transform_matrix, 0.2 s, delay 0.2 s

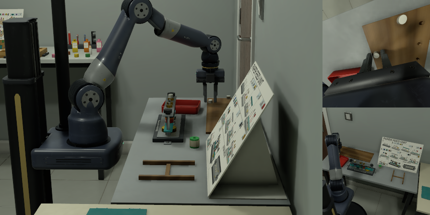R 518 227 24, 1 0 -100, 100 0 1, 28. Base. Camera 464 -1880 570, -7 96 -27, 100 6 -2
matrix: 0.003 1.000 0.007 0.518 1.000 -0.003 -0.002 0.227 -0.002 0.007 -1.000 0.024; gripper: 0.028
base: 0.000 0.000 0.000

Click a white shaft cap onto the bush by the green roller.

gripper: 0.000
